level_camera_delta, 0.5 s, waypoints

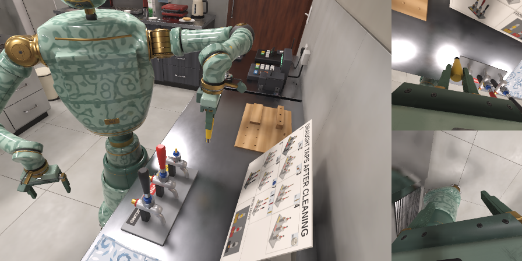R -538 738 547, 0 100 0, -97 0 -24, 110. L 57 437 606, -1 100 1, -24 0 -97, 26. Base. Camera 1561, 1 61 79, 100 -2 0

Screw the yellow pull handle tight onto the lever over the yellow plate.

R500500500500500500500 L402474456500498501490 B500500500
